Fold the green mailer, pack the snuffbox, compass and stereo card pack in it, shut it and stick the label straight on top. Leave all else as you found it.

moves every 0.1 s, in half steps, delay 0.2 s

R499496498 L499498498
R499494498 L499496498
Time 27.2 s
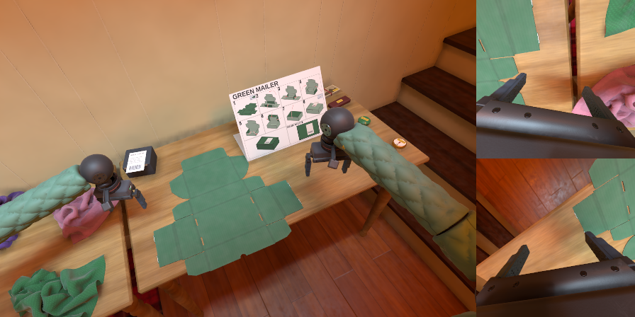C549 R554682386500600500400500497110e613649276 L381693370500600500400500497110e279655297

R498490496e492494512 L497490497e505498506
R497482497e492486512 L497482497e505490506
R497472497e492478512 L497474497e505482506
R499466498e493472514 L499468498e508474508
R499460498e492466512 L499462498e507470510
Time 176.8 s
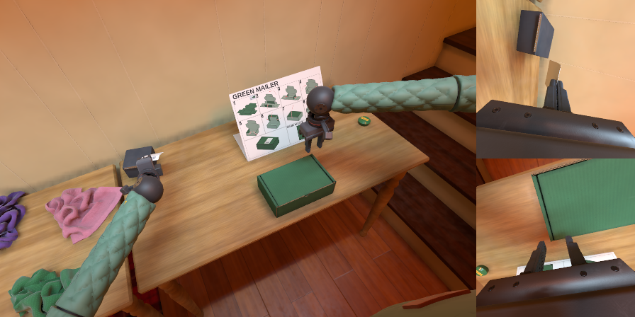C549 R550686418500600500408500461039e670613382 L403677410466534588493406534000e386661241

L624498480500494500500
L624496480500494500500
L623496480500494500500
L624496480e567548542
L620494479502494499500e567544542
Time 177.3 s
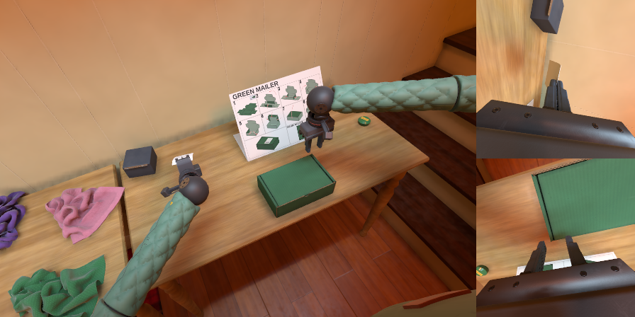C549 R550686419500600500408500461039e670613382 L436676405461534586492406534000e400675248

L624496478502494499500
L619498478500494500500
L620496479500494500500
L620496479500494500500
L624496480500494500500e588536546
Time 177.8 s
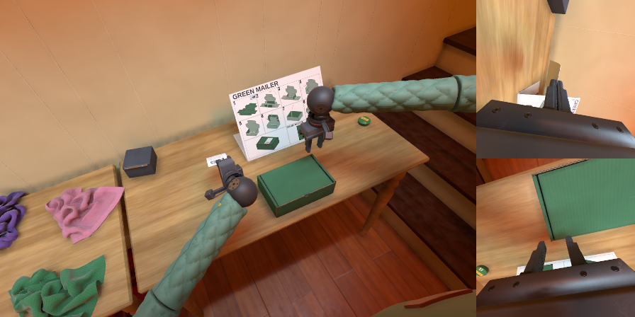C549 R550686419500600500408500461039e670613382 L469676401457534584490406533000e420688258

L624496478500494500500e591532547
L622496479500494500500e594530544
L624498478500494500500e599528541
L624496478
L622496479500496500500
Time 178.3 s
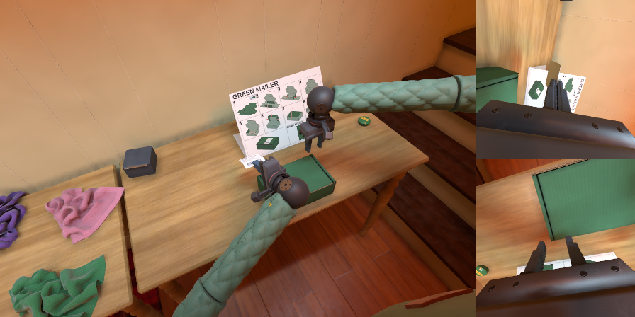C549 R550686419500600500408500461039e670613382 L502676396453534581488406533000e444696269

L614498480500494500500
L606506481500494500500
L577524486e562508516
L540540491502498499500
L513544494
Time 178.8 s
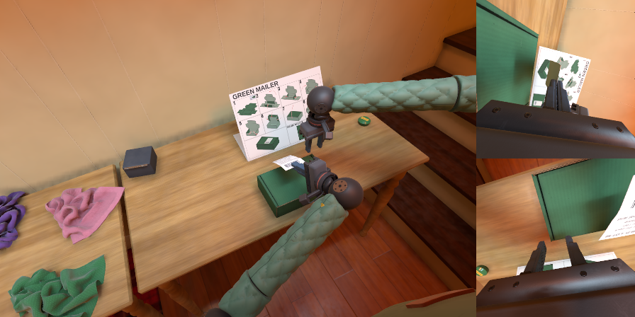C549 R550686419500600500408500461039e670613382 L533677392449534579487406532000e468701275

L503536497
L499520498
hold
hold
hold
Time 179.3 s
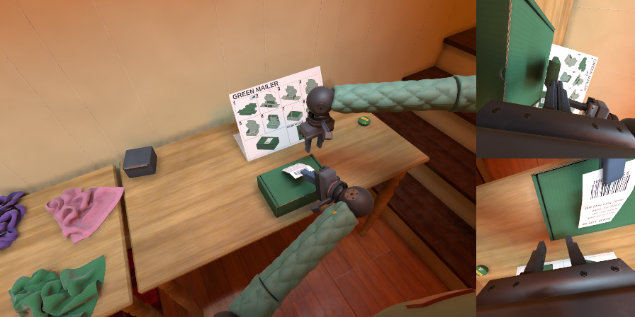C549 R550686419500600500408500461039e670613382 L536686391448534579487406531000e469702273

hold
hold
L496496495
hold
hold
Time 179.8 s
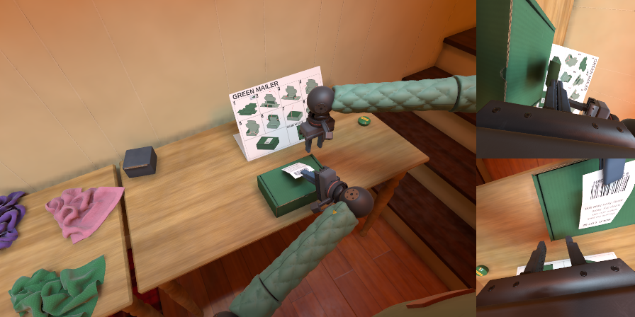C549 R550686419500600500408500461039e670613382 L536686391448534579487406532000e469702273

L498496496
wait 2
L499510498
L500522496
L502528490
R496498495 L503528488
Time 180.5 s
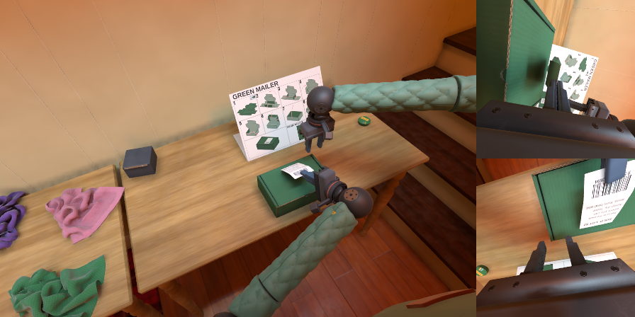C549 R550686419500600500408500461039e670613382 L535688391448534579487406532000e469703271

R478506486502500499500 L502528486
R457514473 L502528486e498500496
R431526458503500501500 L501528488
R412534449505500502500 L501528493
R422538454 L499518494
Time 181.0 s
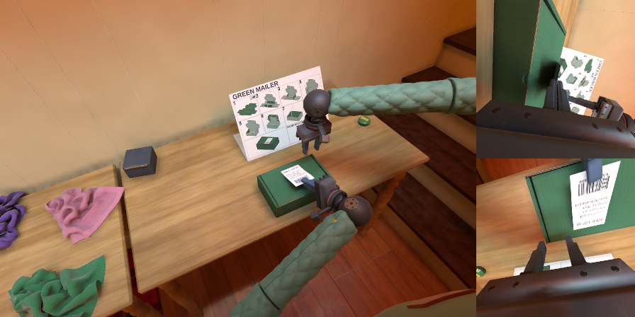C549 R542690414500600501408500461039e663617385 L537696388448534579487406531000e468704268

R446536467 L500502496
R472538482e469522505
R490536491
R498528496
R499520498
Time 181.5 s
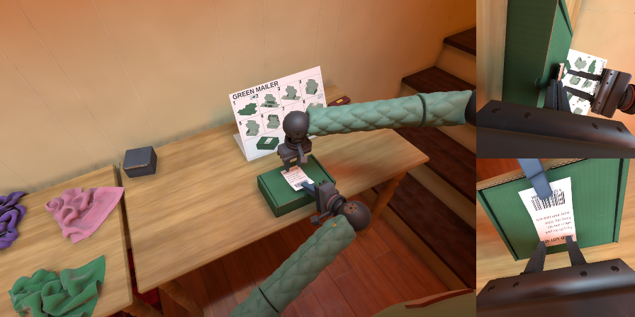C549 R530699407500600503408501461039e653625387 L537699388448534579487406531000e469704267

R499508498
R499508498
hold
hold
L499494498500500500514
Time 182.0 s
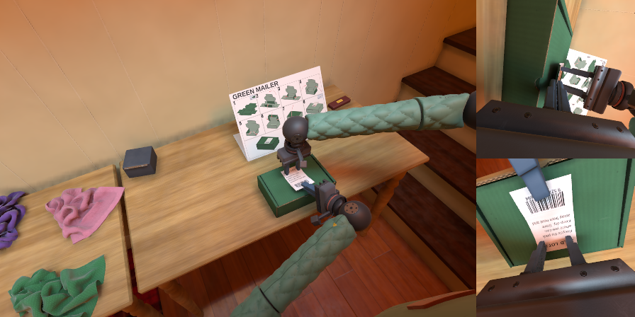C549 R530702406499600503408500461039e652626386 L537699388448534579487406531000e469704267

L499492498
L499492498
L500492496
L504490485
R501504497 L509488470
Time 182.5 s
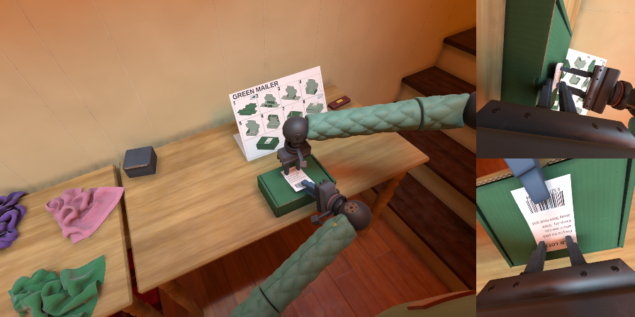C549 R530702406499600503408500461039e652626386 L537698388448534579487406531014e469704267

R503492492 L508486455
R505482482 L497482444500500500506
R512480464 L459474437e454504466
R517490451 L415468437500500500511e420496457
R515512460 L388466440e400490448
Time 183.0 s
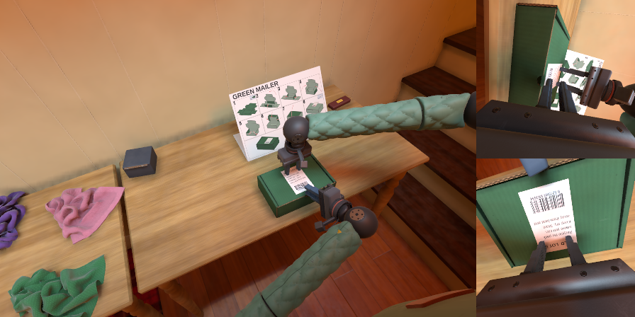C549 R530701405499600503408500461039e654625386 L537695378449534579487406532020e465706260

R506524480 L387466443501500502505e403484445
R502520490 L382468441e397478441
R500508496500500500500 L390470444500498500503e404474442
R501500493 L410474455e422476452
R504490489 L434478466e443478464
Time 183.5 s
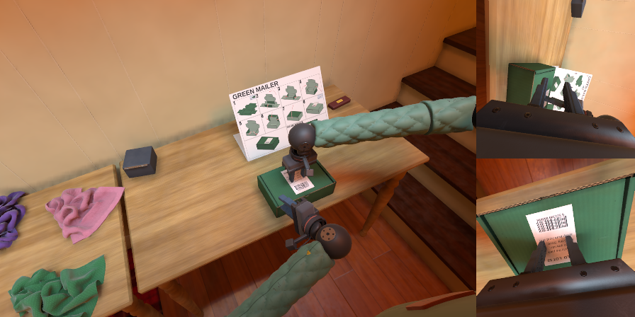C549 R533702398499600503408500461039e657626384 L509687362449534579487406532033e438701244

R510482478 L465488481e469488483
R512480468
R514492463
R513504466 L499496498
R508516474
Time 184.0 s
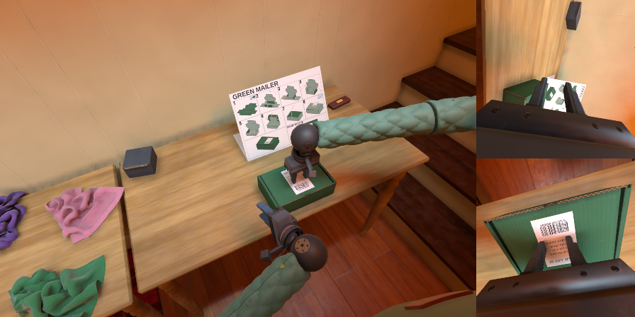C549 R535700393499600503408500461039e660626383 L497684356448534578487406532033e430699238

R502522486
R499514494
hold
hold
hold
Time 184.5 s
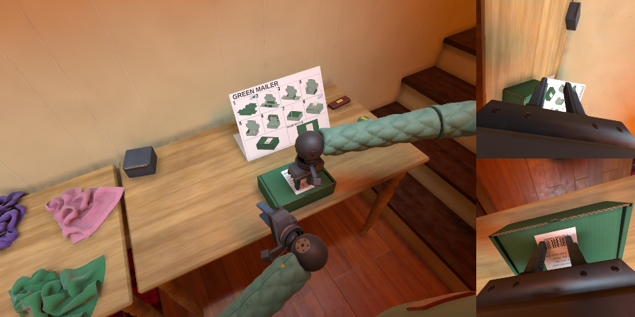C549 R537703389499600503408500461039e661627382 L497684356448534578487406532033e430698238

L501498497
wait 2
L499498498
hold
L499498498
R498506496
R498492496e494492507
R501474497
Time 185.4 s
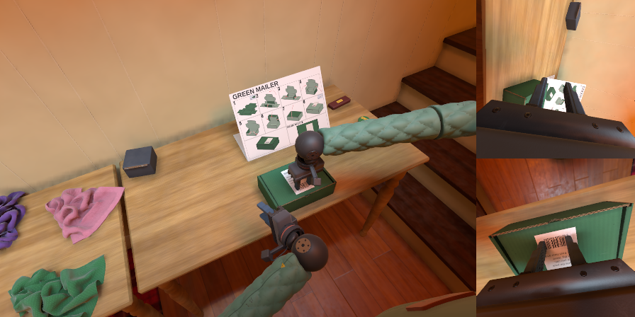C549 R537703389499600503408500461039e661627382 L497684356448534578487406532033e431699238

R505446502
R518430507500500500508
R546434525
R574444544500500500515
R593452553e574450469
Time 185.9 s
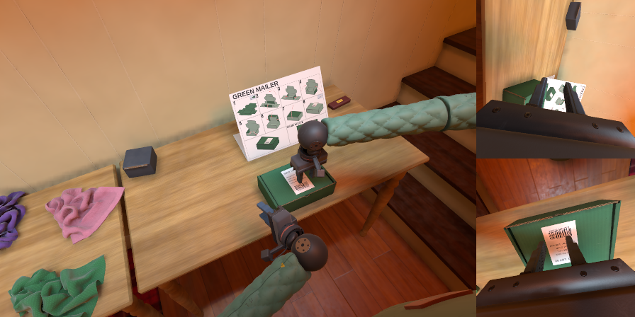C549 R542691392499600503408500461042e667620382 L497684356448534578487406532033e431699238

R599454559500500500508e575444467
R599456561
R592458555502500499504
R575464545
R554472533
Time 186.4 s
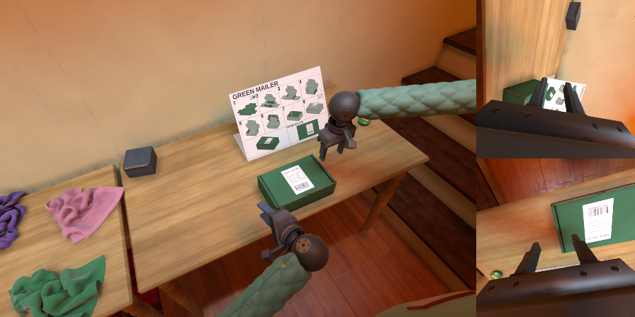C549 R567679408498600503408500461066e688606372 L497684356448534578487406532033e430699238

R527486516
R508494503
hold
hold
hold
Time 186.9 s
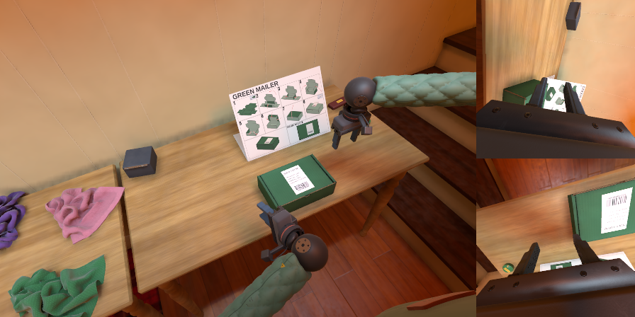C549 R574676413499600503408500461066e692603368 L497684356448534578487406532033e430698238

hold
R498496496
R498496495
hold
R498496496
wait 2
